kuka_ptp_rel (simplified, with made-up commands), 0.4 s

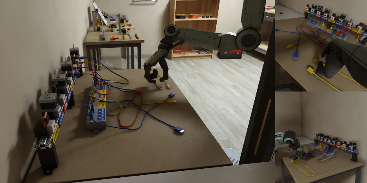R joints -21 -10 107 40 -82 -37, 326 265 20, -35 16 -93, 42 91 0, 8, tips 22 37 129, 23 76 131, 8 53 89, -13 48 80. Torso joints 717. Base. Camera -262 1023 434, 62 -65 -43, -73 -69 -1

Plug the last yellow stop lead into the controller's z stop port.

PTP_REL {A1 -1.82, A2 -0.20, A3 -2.55, A4 0.70, A5 2.07, A6 -0.72}
